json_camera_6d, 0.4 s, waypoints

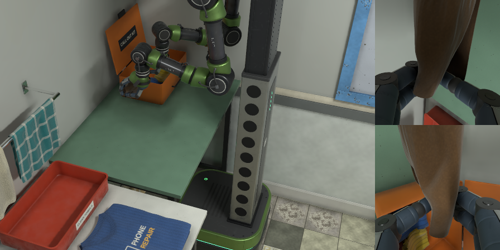R -200 -262 2301, -60 48 64, -72 -67 -18, 0, tips 0 -9 142, 12 9 145, -12 9 145. L -275 -140 2139, -61 48 63, 72 67 18, 0, tips 0 6 141, 12 -11 146, -12 -10 145. Base. Camera 1401, 1 -80 -60
{"right": {"position": [-0.200, -0.262, 2.301], "rotation": [-0.338, 0.567, -0.751, -0.723, -0.668, -0.178], "gripper": 0.000, "thumb": [0.000, -0.009, 0.142], "index": [0.012, 0.009, 0.145], "middle": [-0.012, 0.009, 0.145]}, "left": {"position": [-0.275, -0.140, 2.139], "rotation": [0.340, -0.565, 0.752, 0.718, 0.672, 0.179], "gripper": 0.000, "thumb": [0.000, 0.006, 0.141], "index": [0.012, -0.011, 0.146], "middle": [-0.012, -0.010, 0.145]}, "base": [0.000, 0.000, 0.000]}

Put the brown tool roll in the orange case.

{"right": {"position": [-0.207, -0.298, 2.307], "rotation": [-0.345, 0.564, -0.750, -0.683, -0.699, -0.211], "gripper": 0.000, "thumb": [0.000, 0.009, 0.133], "index": [0.012, -0.007, 0.138], "middle": [-0.012, -0.007, 0.137]}, "left": {"position": [-0.282, -0.175, 2.143], "rotation": [0.341, -0.567, 0.750, 0.685, 0.696, 0.215], "gripper": 0.000, "thumb": [0.000, -0.010, 0.132], "index": [0.012, 0.006, 0.137], "middle": [-0.012, 0.005, 0.138]}, "base": [0.000, 0.000, 0.000]}
